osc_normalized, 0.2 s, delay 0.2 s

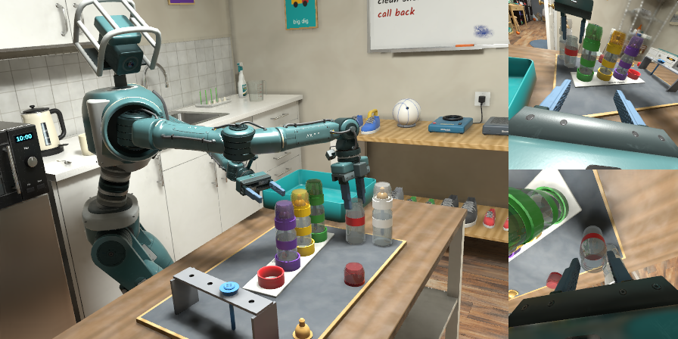R 614 -431 933, 5 -14 -99, 90 43 -2, 50. L 432 -210 911, 31 -93 -19, -95 -32 2, 80. Base. Camera 50 -1553 1421, 23 93 -29, 96 -26 -8

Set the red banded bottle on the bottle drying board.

[0.001, 0.001, 0.005, 0.000, 0.000, 0.000, 0.32, 0.000, 0.000, 0.000, 0.000, 0.000, 0.000, -0.45, 0.000, 0.000, 0.000]
